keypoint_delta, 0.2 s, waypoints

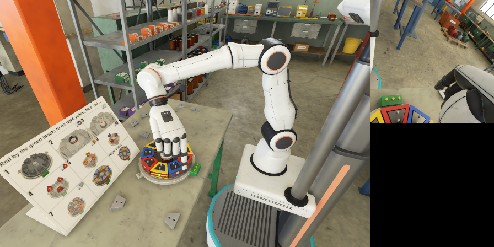R -39 538 559, -1 100 -1, 46 0 -89, 99, tips 22 -15 175, 21 149 176, 9 62 105, -14 57 93, -31 56 84. Base. Camera 660, 0 58 81, 100 0 0

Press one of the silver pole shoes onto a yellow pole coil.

R495500507511500488490500514t500515502i500492502m500500500r500500500l500500500
